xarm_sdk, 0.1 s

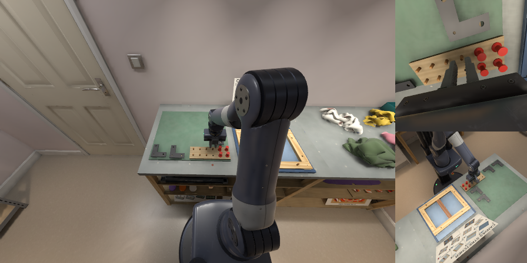R 447 77 62, 0 0 -100, 1 -100 0, 19. Base. Camera 19 156 682, 65 1 -76, 2 -100 0
arm.set_servo_cartesian([447.2, 76.9, 61.9, 180.0, -0.1, 0.4])
arm.set_gripper_position(144)
base.move(0.0, 0.0, 0.0)

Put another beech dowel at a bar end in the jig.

arm.set_servo_cartesian([447.7, 76.4, 54.4, 180.1, -0.1, 0.4])
base.move(0.1, 0.1, 0.0)
